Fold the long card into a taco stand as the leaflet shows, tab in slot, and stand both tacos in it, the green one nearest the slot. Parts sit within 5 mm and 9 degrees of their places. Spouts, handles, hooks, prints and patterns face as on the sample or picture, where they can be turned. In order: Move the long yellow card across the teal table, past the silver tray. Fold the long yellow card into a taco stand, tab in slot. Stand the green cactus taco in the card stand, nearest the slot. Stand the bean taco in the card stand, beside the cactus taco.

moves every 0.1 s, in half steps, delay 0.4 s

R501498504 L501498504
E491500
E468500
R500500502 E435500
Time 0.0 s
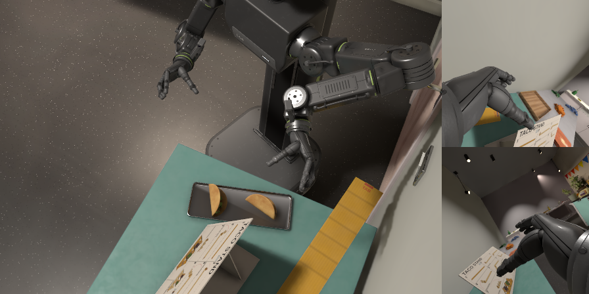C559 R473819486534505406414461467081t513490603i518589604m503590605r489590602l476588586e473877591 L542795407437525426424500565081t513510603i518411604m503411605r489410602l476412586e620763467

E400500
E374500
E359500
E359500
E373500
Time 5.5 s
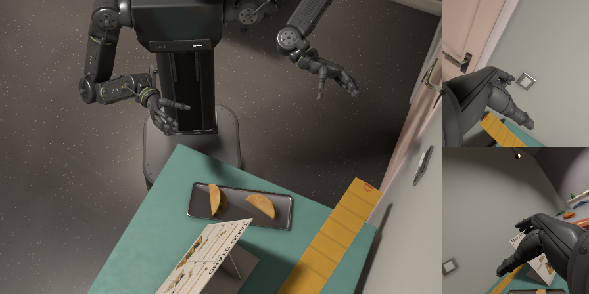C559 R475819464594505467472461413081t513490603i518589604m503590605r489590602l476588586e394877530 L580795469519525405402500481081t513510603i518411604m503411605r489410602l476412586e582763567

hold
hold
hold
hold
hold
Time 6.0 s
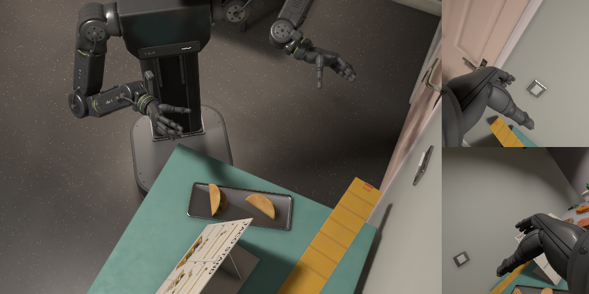C559 R476819462598505478482461410081t513490603i518589604m503590605r489590602l476588586e388877517 L580795479529525408405500470081t513510603i518411604m503411605r489410602l476412586e572763576

hold
hold
hold
hold
R499502501 L497502503
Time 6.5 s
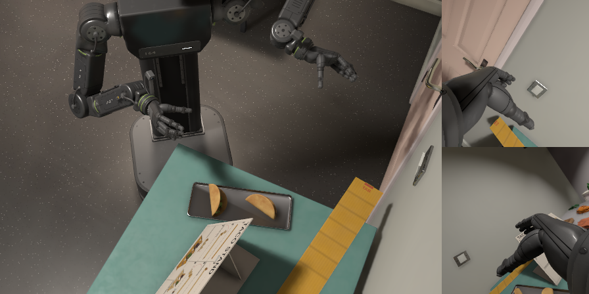C559 R477819462598505478482461410081t513490603i518589604m503590605r489590602l476588586e388878517 L580795479529525408405500470081t513510603i518411604m503411605r489410602l476412586e571763576

R497512500e500512500 L496510502e500512500
R496524502e500526500 L496524502e500526500
R497538503e500542497 L499538501e500542500
R497550503e499550501 L499550501e501552499
R499562501e498556509 L499562501e504558496
R499564501e496556510 L497562503e504558496
R499562501e499556507 L497558503e503556497
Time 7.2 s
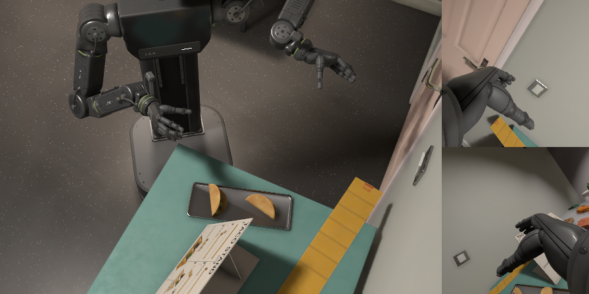C559 R476821462598505478482461410081t513490603i518589604m503590605r489590602l476588586e388879518 L580797479529525408405500470081t513510603i518411604m503411605r489410602l476412586e571764576

R497556503e499554501 L496554502e501554499
R497554503e500554500 L496554502e501554499
R496550502e500554497 L497550500e500554500
R497552500e501554499 L499552501e500554500
R497552500e500554500 L499552501e500554500
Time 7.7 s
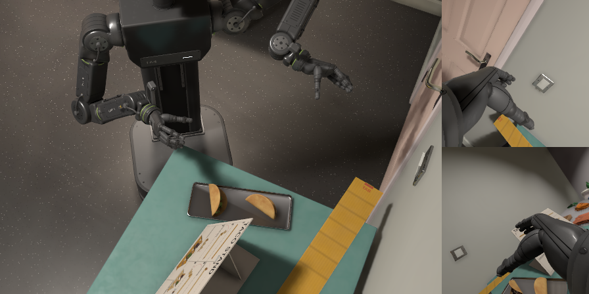C559 R476833462598505478482461410081t513490603i518589604m503590605r489590602l476588586e388890519 L580809479529525408405500470081t513510603i518411604m503411605r489410602l476412586e572775576

R499552501e501554499 L497550503e500552500
R499552501e501554499 L497550503e500554500
R499552501e500554497 L497550503e500554500
R497552503e500554497 L499552501e500554500
R497552503e500554497 L497552500e500554500
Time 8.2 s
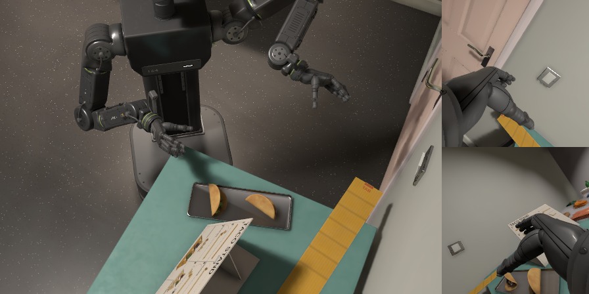C559 R476844462598505478482461410081t513490603i518589604m503590605r489590602l476588586e388901519 L580820479529525408405500470081t513510603i518411604m503411605r489410602l476412586e572787576

R497554503e500556500 L497554500e501556499
R499554501e500556500 L497552503e500556500
R499554501e500554500 L497552503e500554500
R499548501e501552496 L497548503e499552501
R497540500e504550487 L499540501e494548503
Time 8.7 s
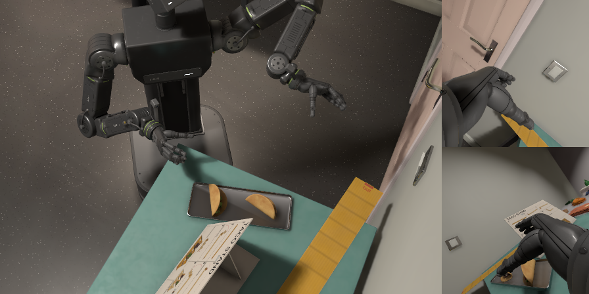C559 R476855462598505478482461410081t513490603i518589604m503590605r489590602l476588586e388912519 L580831479529525408405500470081t513510603i518411604m503411605r489410602l476412586e572798576

R497526500e504538487 L499526501e496534504
hold
hold
hold
L500500494495498512500t500499501i500501501m500502500r500502500l500501501e497492494
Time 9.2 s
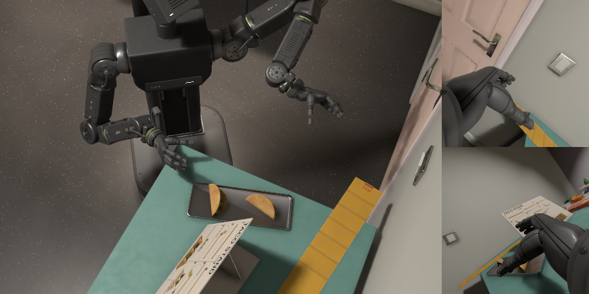C559 R476866462598505478482461410081t513490603i518589604m503590605r489590602l476588586e388924518 L580842479529525408405500470081t513510603i518411604m503411605r489410602l476412586e572809576

L501502487490498526500t500493501i500507501m500507500r500507500l500505503e490484493
L506504476483496546500t500489501i500512501m500512500r500512500l500509504e481472491
L508506470478494561500t500486501i500510500m500512500r500512500l500509504e487480494
L510506466474494571500t500488500m500512500r500512500l500508503e503502494
L508506464473494575500t500489500i500507499m500512500r500512500l500509502
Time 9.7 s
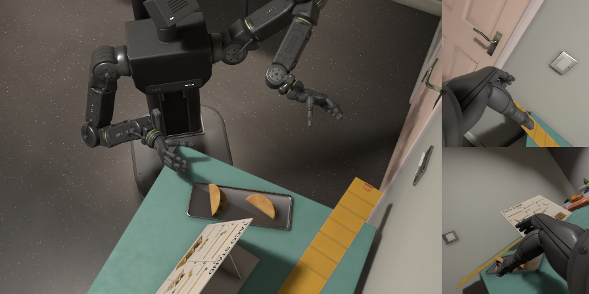C559 R476867462598505478482461410081t513490603i518589604m503590605r489590602l476588586e388926517 L580844479529525408405499469081t513510603i518411604m503411605r489410602l476412586e571811576

L505506464473494575500t500488500i500510500m500512500r500512500l501512501
L502506464474494576500t500488500i500511500m500512500r500512500l500513500
L500506465476494575500i500511500m500505500r500505500l500505500
L497504465476494575500t500497500i500506500m500504500r500504500l500505500
L495506466476496575500t500501500i500501500m500501500
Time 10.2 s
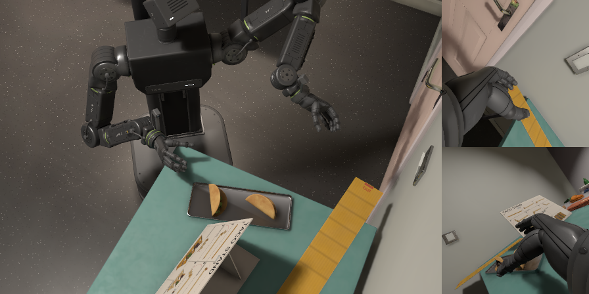C559 R476867462598505478482461410081t513490603i518589604m503590605r489590602l476588586e388926517 L582845472523521405416456469052t513492605i518426606m503429605r490429602l476426591e570809575

L496506469477496576500t500492498i500504499m500504499
L494504471477496576500t500498500i500502500m500501500
L493504472479496578500t500494499i500504499m500502500
L492504474479496578500t500503500i500499500m500499500
L492504474478498578500t500502500i500499500
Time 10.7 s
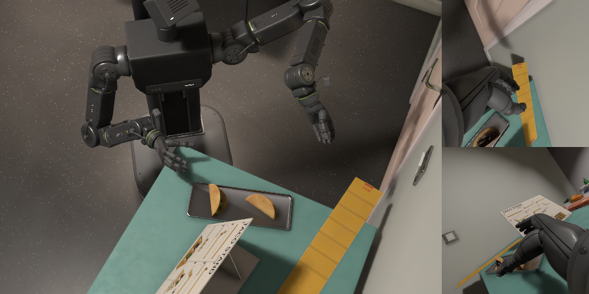C559 R476867462598505478482461410081t513490603i518589604m503590605r489590602l476588586e388926517 L582846465518515403453414478029t513482605i518440606m503440605r490440602l477439592e578820573

L492504474478498578500
L492504474478498578500
L493508475479496578500
L496508478480498576500
L500512482481498577500
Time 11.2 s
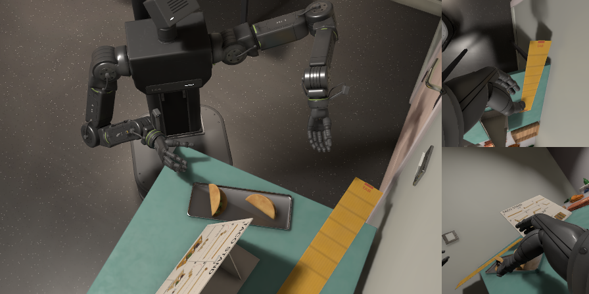C559 R476867462598505478482461410081t513490603i518589604m503590605r489590602l476588586e388926517 L581847458514509401507401492024t513479604i518442605m503441605r490441602l477440592e584834571

L503516484481500577500e503594484
L506518487481500577500e500600482
L509520487481500577500
L509518487483500579500
L509518487483500579500
